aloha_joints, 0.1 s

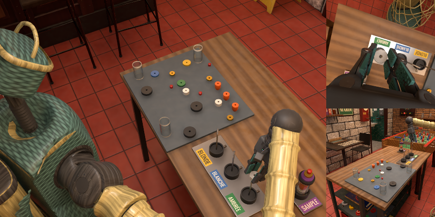R joints 128 94 65 117 -70 -114 55, 453 -552 1048, -29 14 -95, 42 91 0, 28. Torso joints 623. Base. Camera -174 -769 2124, 47 45 -76, 63 -77 -7
[2.238, 1.635, 1.134, 2.045, -1.230, -1.996, 0.953, 0.25, 0.623, 0.000, 0.000, 0.000]

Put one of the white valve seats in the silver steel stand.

[2.234, 1.608, 1.127, 2.048, -1.220, -1.978, 0.951, 0.18, 0.623, 0.005, 0.000, -0.029]
